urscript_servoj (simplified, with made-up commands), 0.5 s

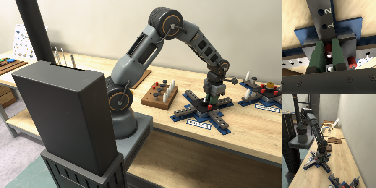R joints 43 34 100 -1 45 2, 404 -325 918, 0 -1 -100, -70 -71 1, 15. Torso joints 514. Base. Camera -430 -374 1465, 74 40 -54, 45 -89 -5
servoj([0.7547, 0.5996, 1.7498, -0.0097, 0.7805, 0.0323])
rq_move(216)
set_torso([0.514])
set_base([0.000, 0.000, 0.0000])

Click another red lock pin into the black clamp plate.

servoj([0.7537, 0.5936, 1.7478, -0.0113, 0.7949, 0.0329])
rq_move(175)
set_base([0.000, 0.000, 0.0002])
